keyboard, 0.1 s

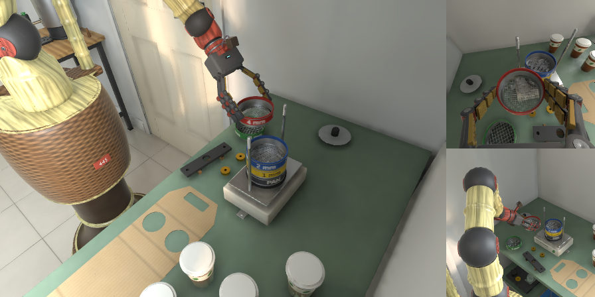R 48 480 665, 49 67 -56, -75 0 -66, 103. Base. Camera 675, -5 69 72, 100 7 0

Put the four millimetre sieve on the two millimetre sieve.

> a14 r4 s13 q1 x12
